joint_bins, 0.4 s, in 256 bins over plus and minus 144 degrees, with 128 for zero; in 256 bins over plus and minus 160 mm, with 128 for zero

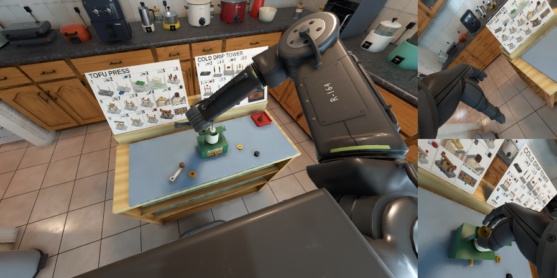R joints 108 21 -134 111 55 -65 124, 514 -107 972, -1 0 -100, 93 -36 -1, 28, tips 13 19 104, 20 59 105, 4 60 105, -9 35 47, -19 35 43. L joints 67 124 -59 121 106 -56 1, 326 488 1186, 0 0 -100, -100 0 0, 81, tips 13 10 103, 18 -89 104, 3 -89 105, -11 -90 102, -24 -88 86. Torso joints 805. Base. Head -17 54. Camera 122 -20 1465, 56 -17 -81, -29 -96 0

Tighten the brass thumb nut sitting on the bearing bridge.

123 142 134 126 130 151 79 91 128 128 129 128 128 128 128 128 128 128 128 130 128 127 132 128 128 128 128 128 128 128 255 128 128 128 128 128 128 128 128 128 128 128 128 128 128 128 127 128 128 128 128 128
